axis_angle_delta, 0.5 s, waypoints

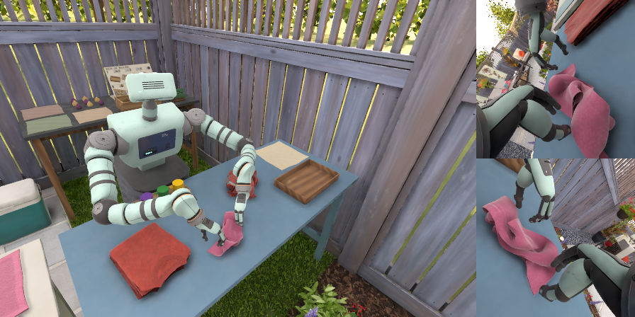R 660 -59 57, 0 0 -100, 83 56 0, 37, tips 13 14 104, 18 64 105, 4 64 105. L 649 92 55, 11 8 -99, -62 78 -1, 31, tips 13 -18 104, 18 -61 105, 3 -61 105. Base. Camera 1128 -396 775, -62 58 -53, 67 74 4

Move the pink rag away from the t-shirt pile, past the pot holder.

right position: 0.0 -0.1 -4.3; rotation: -0.84 -0.54 0.01 0.5; thumb: 0.0 0.0 0.0; index: 0.0 0.0 0.0; middle: 0.0 -0.1 -0.1
left position: 0.0 0.0 -4.2; rotation: 0.74 0.67 0.02 0.5; gripper: 3.1; thumb: 0.0 0.0 0.0; index: 0.0 0.1 0.0; middle: 0.1 0.0 0.0
base: 0.0 0.0 0.0
